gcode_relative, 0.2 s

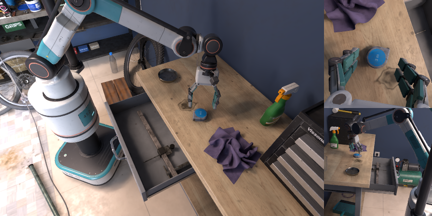R 772 56 230, 7 -33 -94, -98 -21 0, 92. Camera 783 -531 873, -21 61 -77, 95 32 -1

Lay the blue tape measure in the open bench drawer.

G91 G1 X0.7 Y-3.1 Z-3.8
